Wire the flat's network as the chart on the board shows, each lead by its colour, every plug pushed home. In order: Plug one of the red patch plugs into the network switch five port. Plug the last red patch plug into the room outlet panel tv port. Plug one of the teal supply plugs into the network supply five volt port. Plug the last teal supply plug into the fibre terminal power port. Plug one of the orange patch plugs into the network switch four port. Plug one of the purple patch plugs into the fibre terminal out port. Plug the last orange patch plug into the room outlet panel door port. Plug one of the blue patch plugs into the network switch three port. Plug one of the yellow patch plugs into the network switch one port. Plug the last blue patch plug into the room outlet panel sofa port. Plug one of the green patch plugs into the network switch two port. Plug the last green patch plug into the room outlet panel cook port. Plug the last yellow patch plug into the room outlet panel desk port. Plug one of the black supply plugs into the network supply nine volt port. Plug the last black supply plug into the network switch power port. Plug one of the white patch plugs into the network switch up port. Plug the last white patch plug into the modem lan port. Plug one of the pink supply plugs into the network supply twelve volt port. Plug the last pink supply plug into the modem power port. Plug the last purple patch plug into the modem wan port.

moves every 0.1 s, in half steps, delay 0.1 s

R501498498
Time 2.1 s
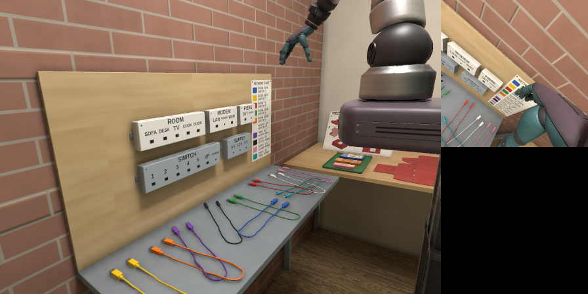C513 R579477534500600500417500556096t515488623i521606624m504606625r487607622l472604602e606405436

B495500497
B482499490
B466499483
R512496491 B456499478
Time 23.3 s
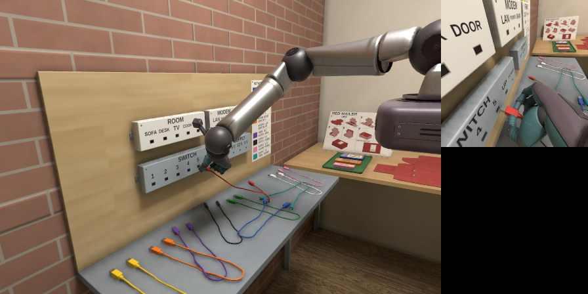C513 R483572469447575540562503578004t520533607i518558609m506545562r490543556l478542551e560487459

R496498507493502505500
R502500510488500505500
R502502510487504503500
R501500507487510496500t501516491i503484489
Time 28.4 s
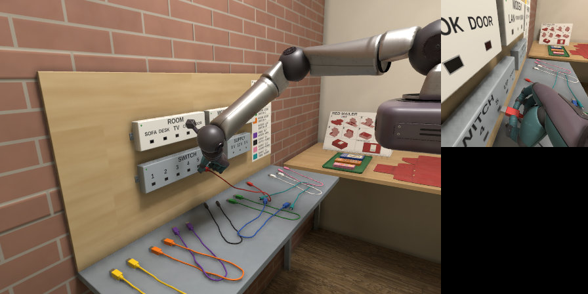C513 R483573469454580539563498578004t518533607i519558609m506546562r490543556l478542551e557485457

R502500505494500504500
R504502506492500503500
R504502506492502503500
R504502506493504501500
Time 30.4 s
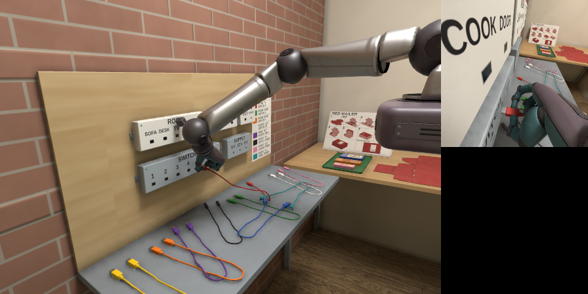C513 R482572470467587536571498570003t517534606i521558609m506546562r490544555l477542550e554487454

Rt505518490i503482488
Rt504520488i504481487
Rt504523485i505479485
Rt504526481i506476481
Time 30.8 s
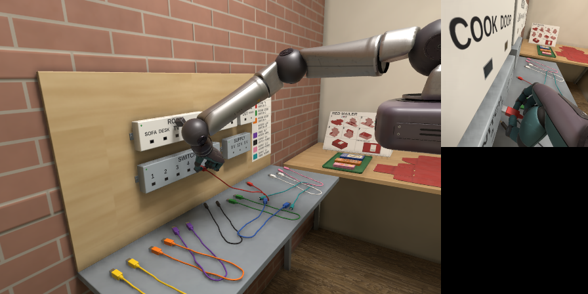C513 R482572469467587536571498570004t518533607i518558609m506546562r490544555l477542551e554487453

R501496503505500504500t504527480i506475480
R497492505507500508500
R494492508507500508500
R492492512
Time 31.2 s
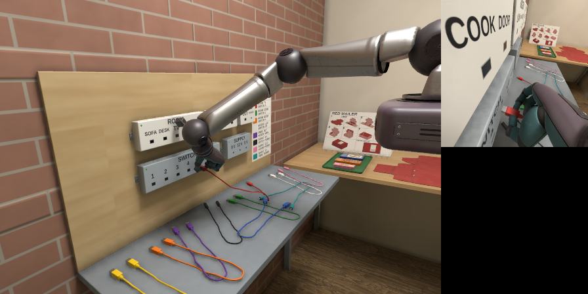C513 R482572469465586538571498571004t518533607i518558609m506546562r490544555l477542551e554487453

R493494510
hold
hold
hold
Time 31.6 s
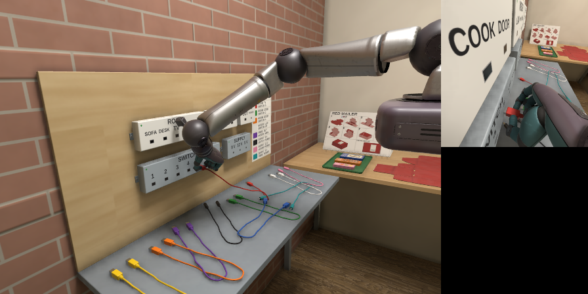C513 R481572470464585539571497570003t518534607i518559609m506546562r490544555l477542551e553487453

R501498503t504522485i505478484
Rt502509495i502491495e505510504
R502498501t500499500i500501500
Rt500497500i500503500
R504496500501496503500t500494501i499505500
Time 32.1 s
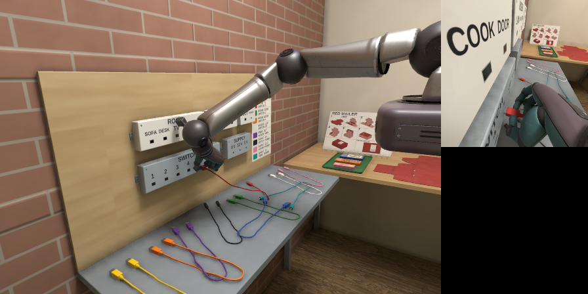C513 R481572470464584540571498570005t518533607i519560609m506546562r490544555l477542551e554488454

R509498495503490504500t500491500i499509499m500499505r500499502l501498502
R515500492504486506500t500495499i499506499m500498507r500497504l501498505
R520502486503484508500t499499499m500498507r500498507l501497505
R525502486503484508500t500502500m500500506r500499504l501499505
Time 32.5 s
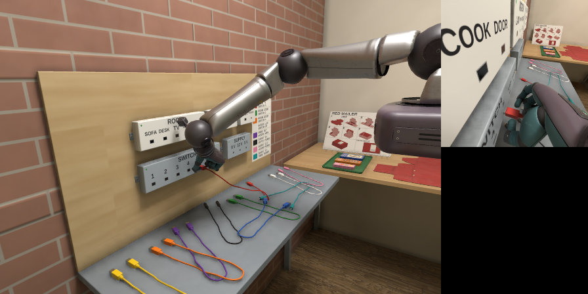C513 R481572469460583539567498574016t518525607i518568608m506544568r490541559l478540554e556486456

R525504486503484508500m500500505l500500503
R519502489t500501500i500499500r500500502l501500502
R512502493l500500502
Rr500500502
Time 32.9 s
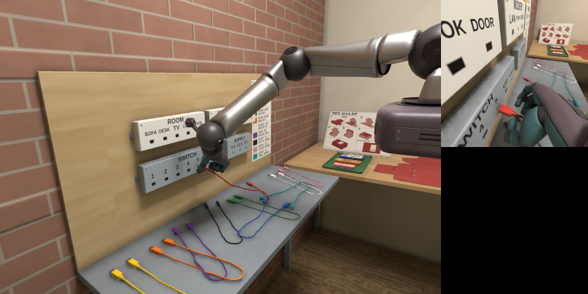C513 R484572467454581537562499579013t517527607i517567608m506543574r490541563l478539558e559485458

Rm500500501r500500502l500500501
Rl501500501
hold
Rr500499501
hold
Rt500504500i500496500
Rt500505500i500495500
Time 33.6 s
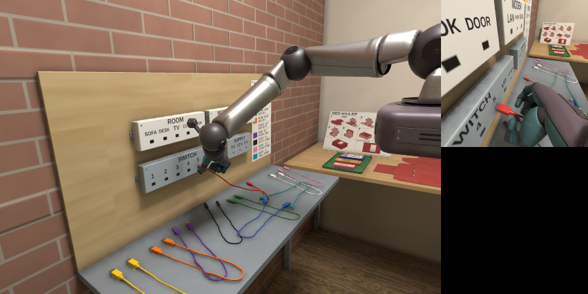C513 R485572467454581536561500579013t517527607i518567608m506543574r490540566l479539560e559485458

R502496501i500495500
Ri500495500
Rt500502500i500495500
Ri501495500
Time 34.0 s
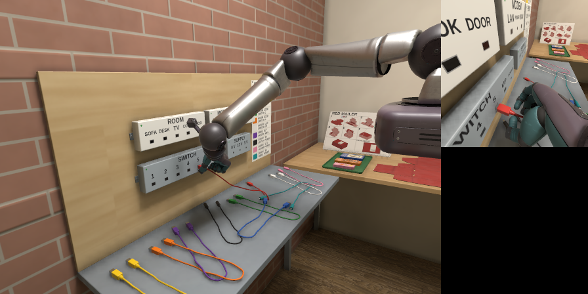C513 R484572467454581536561500579005t517532607i518560608m506543574r490540566l479539560e559485458

R503498499t500503500i501495500
Rt500503500i501495500
Rt500503500i500495500
Rt500503499i500496499
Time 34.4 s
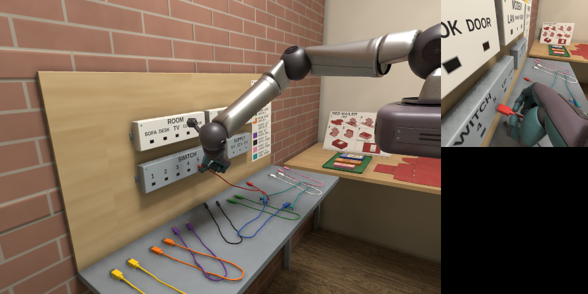C513 R484572467454581536561500579000t517535607i519554609m507543574r490540566l479539560e559485458

Rt500501499
Rt501506496i502493495m500500498r500500498l500500498
Rt502511494i503488493m500500497r500500497
Rt502512494i503487492m500500497r500500497l501500497
Rm500500497r500500497
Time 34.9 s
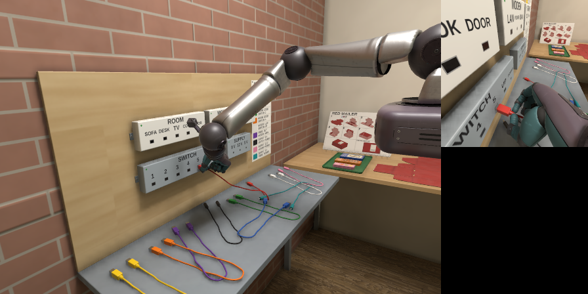C513 R485572467454581537562500579000t518536606i519553609m507543572r490540563l479539558e559485458

Rt501512493m500500497r500500497l501501497
Rm500500497r500500497
R500498500m500500497r500500497l500500498
Rm500500497r500501497l500500498
hold
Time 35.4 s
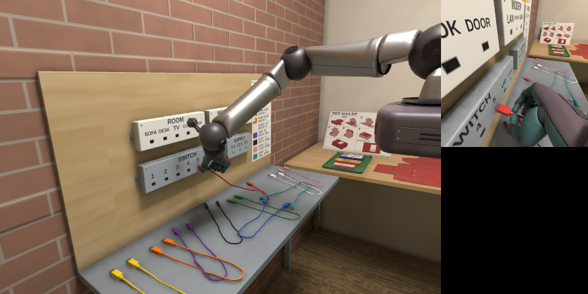C513 R485572467454581537562500579000t517536606i519553609m507544567r490540559l479540554e559485458

R499498502m500500497r500501498l500501498
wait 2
R496498505m500501498r500501499l500501499
R491496509
R487496514
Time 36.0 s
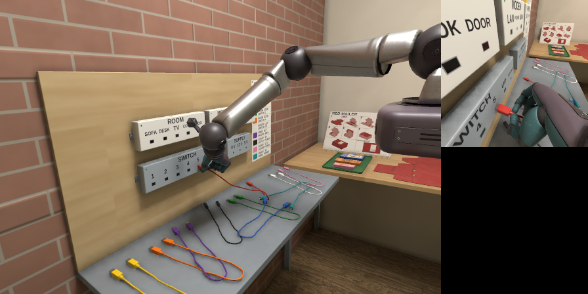C513 R485572467454581537562500579000t517536606i519553609m507544563r490542556l478542551e559485458

R483496516r499502499
R480498517
R478498518
R476496517
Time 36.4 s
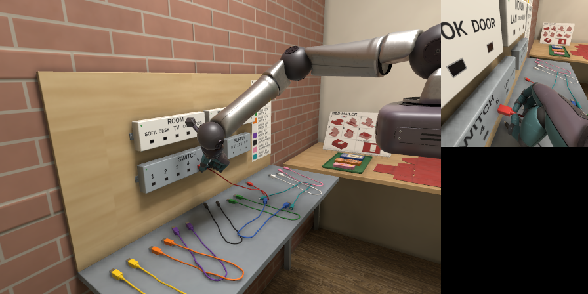C513 R483572468454581536562499579000t516537605i519554609m507545562r490543556l478542551e558485458

R472496520
hold
hold
hold
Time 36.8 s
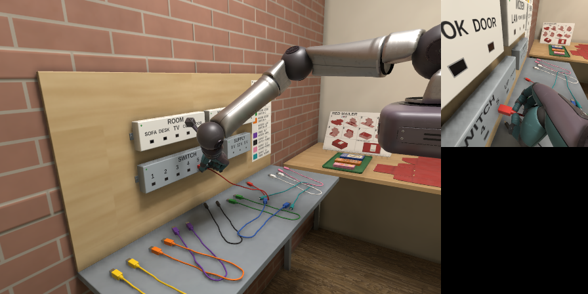C513 R483572468454581536562500579000t516538604i519555608m507545562r490543556l478542551e558485457

hold
R481496515t503508497i503488493m500500501r500500501
R488496510t502500500i501498497m500499505r500498504l500500502
R496496505500500500500t501491501i499510499m500498508r500498507l501497505
R502496501t501488503i499514500m499499508r500498508l501497506
R506494501t500488503i498514501m500500503l501498505
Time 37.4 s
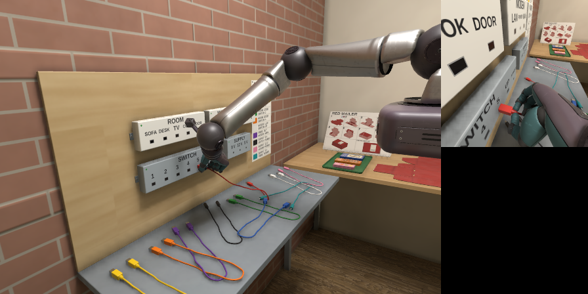C513 R483572468454581536561500579003t517533605i518559606m507543569r490541561l478540555e558485457

R511494501t500494501i498512502m500500502r500499503l500500504
R521484490i499503501m500501503r500500502l500500502
R533466478501498498500i500499500
R549444464500494496500i500497500
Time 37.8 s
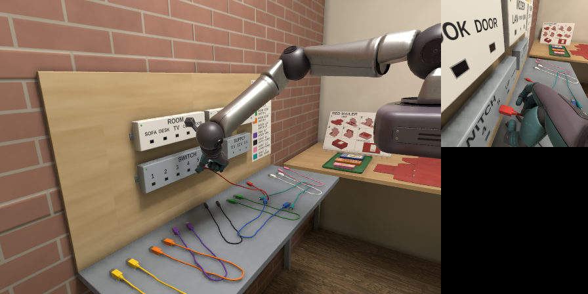C513 R484571468454581536562500579017t517525607i517571608m506543573r490540566l478539559e559483458

R565430454501488494500m500500501e534440521
R576426450501478489500i500499500e547434527
R579432452502468483500
R576444464502460479500
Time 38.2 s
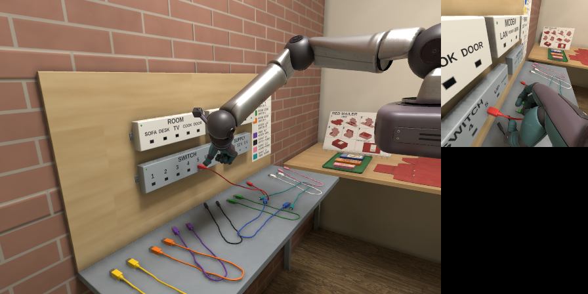C513 R493561461455583533556497583017t517525607i517569608m506544574r490540566l478539560e565473462

R571456477503456475500
R569468491503454475500
R567478504503454475500
R565486517506454474500
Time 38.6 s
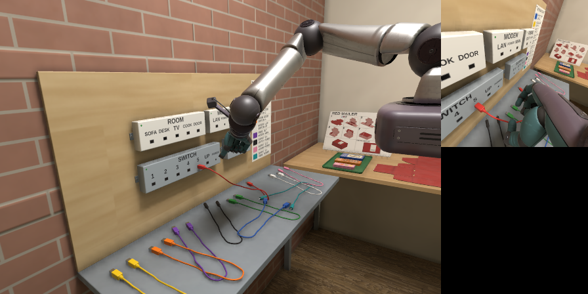C513 R504555457459588524534490594017t517525606i517569608m506544574r490540566l478539560e574462465

R565494527506454474500
R560502536508454475500e569456514
R558508542510454476500e567462513
R551512545510454476500e563466508
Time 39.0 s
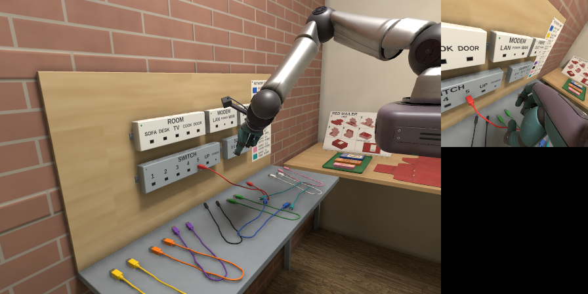C513 R514554461466592518508484598017t517525606i517569608m506544574r490540566l478539560e585455467

R547516550511456477500e560468509
R544518551511456477500
R543520552511456477500
R543520552513456478500
